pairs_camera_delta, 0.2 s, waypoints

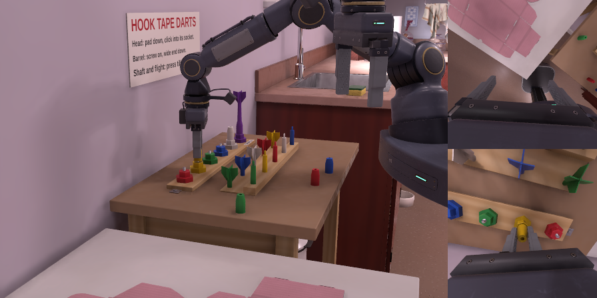R -68 8 1378, 0 97 25, -4 25 -97, 21. L 208 -88 819, 1 97 26, -18 -25 95, 110. Camera 1266, 0 -97 -26

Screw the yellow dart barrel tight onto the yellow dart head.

R: position x=+0 y=+3 z=+1 rotation rx=+0.1 ry=+9.2 rz=+2.4 grip=-21 | L: position x=+0 y=+0 z=+0
